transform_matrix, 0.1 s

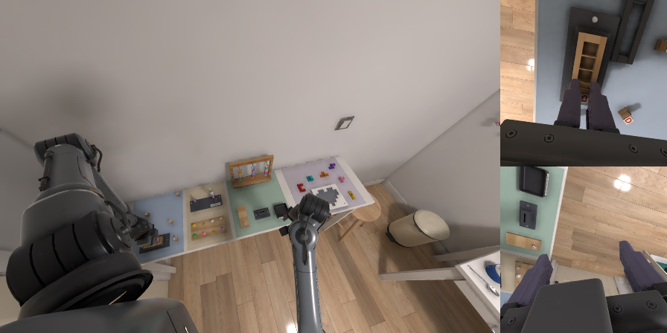R 458 68 300, 0 0 -100, 0 -100 0, 94. L -37 508 63, -6 3 -100, 46 89 0, 14. Base. Camera 207 54 964, 38 43 -82, 75 -66 0
right matrix: 1.000 0.000 0.000 0.458 0.000 -1.000 0.001 0.068 0.000 -0.001 -1.000 0.300; gripper: 0.094
left matrix: -0.888 0.456 -0.060 -0.037 0.455 0.890 0.030 0.508 0.067 -0.001 -0.998 0.063; gripper: 0.014
base: 0.000 0.000 0.000

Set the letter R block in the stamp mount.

left matrix: -0.888 0.456 -0.056 -0.037 0.455 0.890 0.034 0.508 0.065 0.005 -0.998 0.058; gripper: 0.000
